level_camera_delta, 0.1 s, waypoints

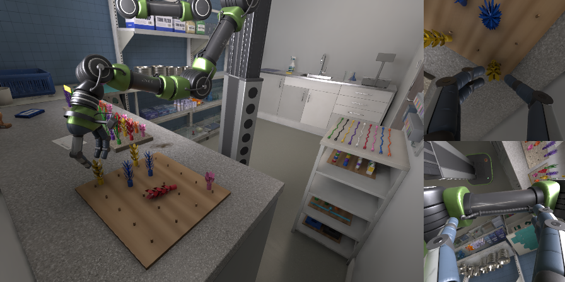R -243 -226 1254, 0 100 0, -91 0 -42, 126, tips 0 -75 146, 12 74 147, -12 74 147. L -314 313 477, 0 100 1, -17 1 -99, 33, tips 0 26 145, 12 -25 147, -12 -25 147. Base. Camera 1324, 3 45 89, 100 -6 0

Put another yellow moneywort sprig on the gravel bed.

R500500500 L500514500500499500492t500496500i500505500m500504500 B500500499
